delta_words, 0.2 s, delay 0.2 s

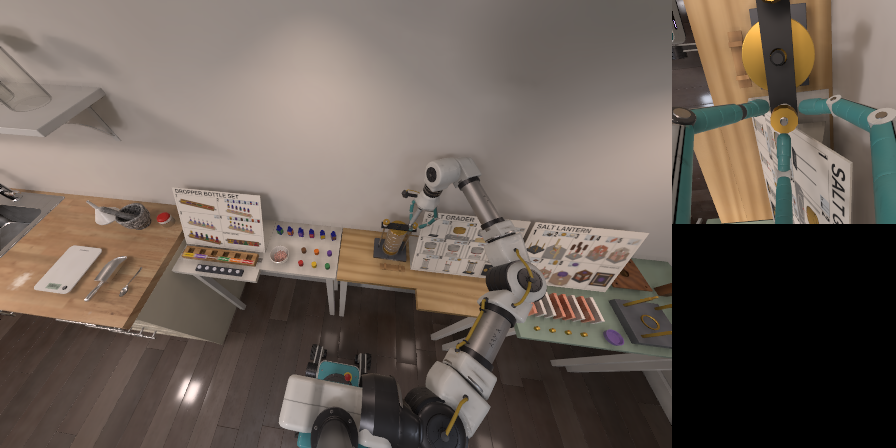R 323 772 525, 0 100 0, 70 0 71, 35, tips 0 -24 200, 20 12 199, -21 12 200. Base. Camera 1873, 0 82 57, 100 0 0

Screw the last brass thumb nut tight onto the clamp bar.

R up 1 ccw 49 close 10t500504500i497498501m504497500 B500500500
